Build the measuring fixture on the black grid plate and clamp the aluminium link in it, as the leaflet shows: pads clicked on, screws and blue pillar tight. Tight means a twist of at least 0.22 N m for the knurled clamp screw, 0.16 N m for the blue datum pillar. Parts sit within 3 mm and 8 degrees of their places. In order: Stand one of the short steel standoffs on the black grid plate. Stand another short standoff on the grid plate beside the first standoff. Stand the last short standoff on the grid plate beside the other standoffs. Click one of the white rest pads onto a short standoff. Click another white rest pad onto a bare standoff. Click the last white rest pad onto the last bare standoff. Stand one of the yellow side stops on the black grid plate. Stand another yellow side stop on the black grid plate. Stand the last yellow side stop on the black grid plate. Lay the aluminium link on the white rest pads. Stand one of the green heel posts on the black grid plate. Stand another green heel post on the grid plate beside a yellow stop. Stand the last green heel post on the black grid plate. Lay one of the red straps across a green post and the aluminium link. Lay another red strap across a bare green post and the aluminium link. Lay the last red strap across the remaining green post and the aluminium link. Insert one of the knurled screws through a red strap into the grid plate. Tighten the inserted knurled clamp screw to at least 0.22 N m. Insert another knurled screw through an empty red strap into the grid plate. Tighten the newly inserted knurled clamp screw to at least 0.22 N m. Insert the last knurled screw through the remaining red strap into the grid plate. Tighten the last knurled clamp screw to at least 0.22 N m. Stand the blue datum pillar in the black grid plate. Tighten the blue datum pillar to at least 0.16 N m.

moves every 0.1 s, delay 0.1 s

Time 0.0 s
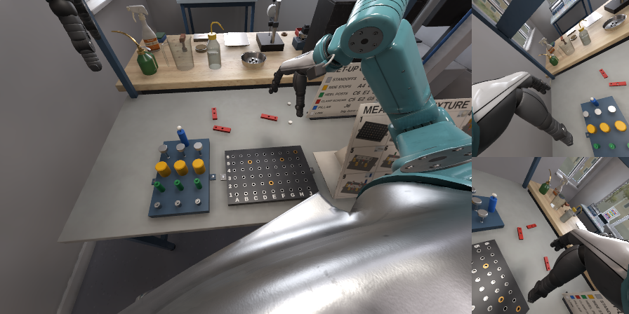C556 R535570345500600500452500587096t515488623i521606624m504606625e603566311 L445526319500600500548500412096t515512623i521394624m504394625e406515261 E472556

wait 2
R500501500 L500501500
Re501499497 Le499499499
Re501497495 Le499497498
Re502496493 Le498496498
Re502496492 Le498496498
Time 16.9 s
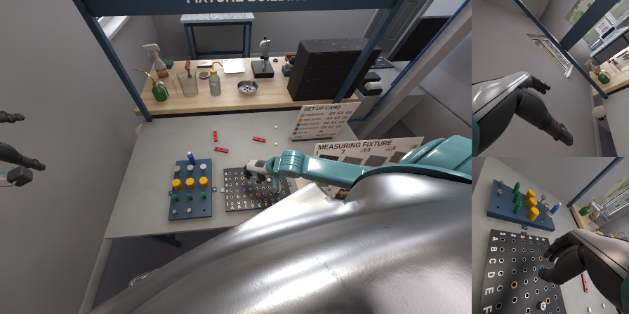C556 R516650325501600501419500558026t516526624i524567626m506568626e603588286 L385568305473583549540556428096t515512623i521394624m504394625e373544199 E472556

R448500480500496500500
R448500479500496500500
R449500479500496501500
R449500479500496501500
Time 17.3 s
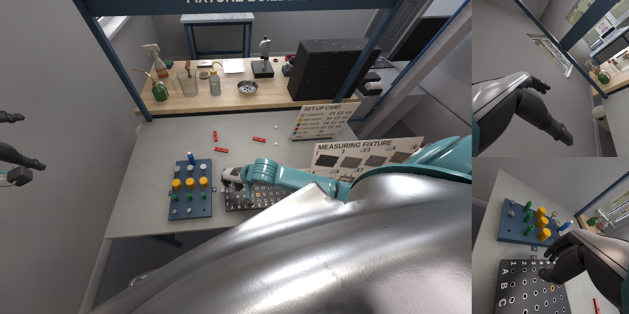C556 R495650316501600501415501553026t516526624i524567626m506568626e585601284 L385568305473583549540556428096t515512623i521394624m504394625e373544199 E472556

R449500479500496501500
R449499480500495500500
R449499480500495500500
R449501479499496501500
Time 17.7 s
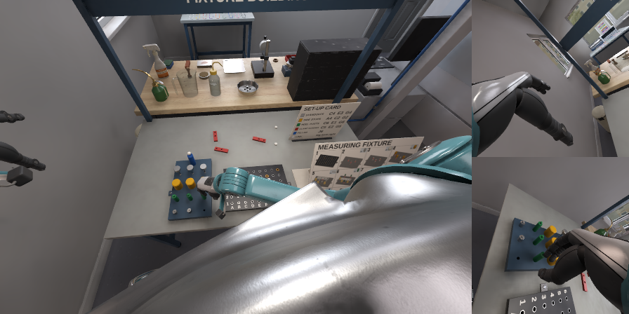C556 R470650306501600501412500547026t516526624i524567626m506568626e560609281 L385568305473583549540556428096t515512623i521394624m504394625e373544199 E472556

R450504479499496501500
R461516484500497500500
R480533492500498500500
R495539498500499501500
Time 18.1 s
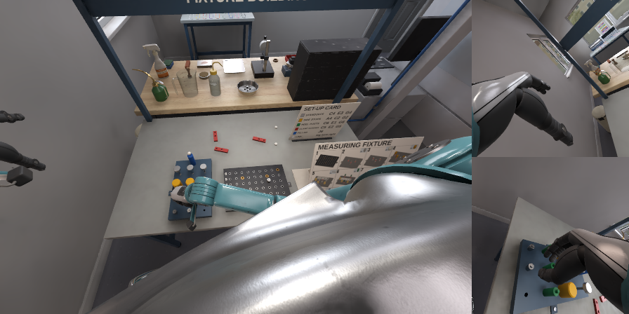C556 R453653298501600500410501543026t516526624i524567626m506568626e547610279 L385568305473583549540556428096t515512623i521394624m504394625e373544199 E472556

R501533500
R502521500
R501510500
R500504500
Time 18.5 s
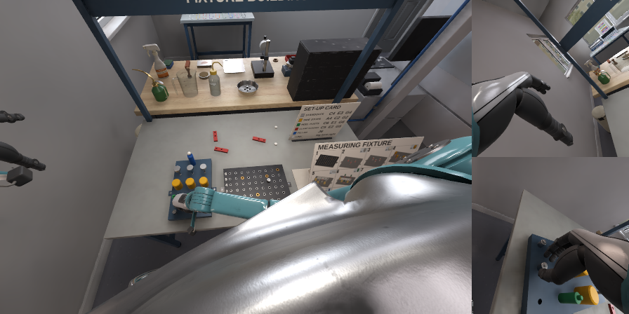C556 R452667298500600500409500542026t516526624i524567626m506568626e545610277 L385568305473583549540556428096t515512623i521394624m504394625e373544199 E472556

hold
hold
hold
R501500500
R502500500500499500500
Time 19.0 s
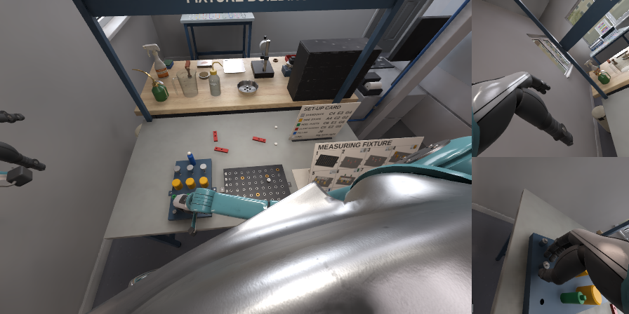C556 R452668298500600500409500542026t516526624i524567626m506568626e545610277 L385568305473583549540556428096t515512623i521394624m504394625e373544199 E472556

hold
hold
hold
Rt499504501i500494500m500494500
hold
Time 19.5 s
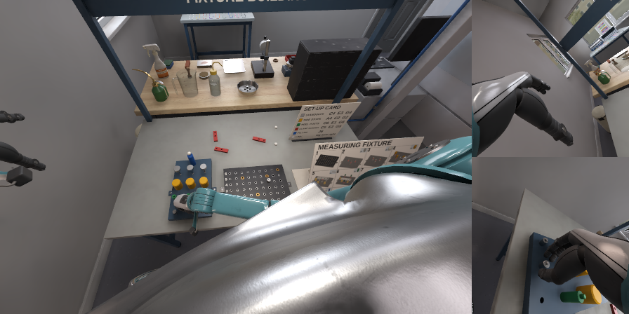C556 R452668298500600500409500541026t516526624i524567626m506568626e546610277 L385568305473583549540556428096t515512623i521394624m504394625e373544199 E472556

Rt500505500i500494500m500494500
Rt500506500i500494500m500494500
Rt500506500i500494500m500494500
Rt500505500i500493500m500494500
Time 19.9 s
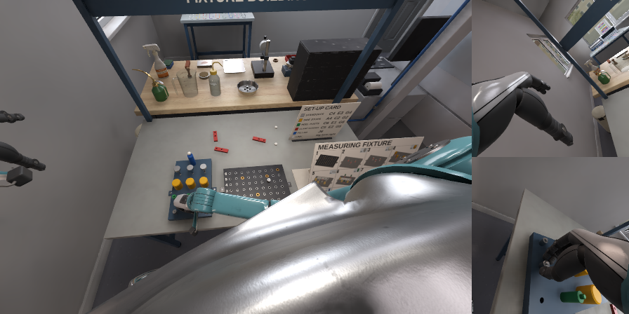C556 R452668298500600500409500541013t515532625i524560626m506560626e546610277 L385568305473583549540556428096t515512623i521394624m504394625e373544199 E472556

Rt500503499i500498499m500498499
Rt500507498i499497498m500497498
R500495500t501508497
R500485500
